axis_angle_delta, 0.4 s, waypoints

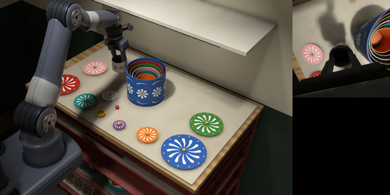R 620 125 152, 14 1 -99, 5 -100 0, 46. Base. Camera -368 -825 1038, 60 48 -64, 62 -78 0

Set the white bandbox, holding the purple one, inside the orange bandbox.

position: -0.1 -3.4 8.2; rotation: -0.03 -0.03 -1.00 2.8; gripper: 4.8
base: 0.0 0.0 0.0
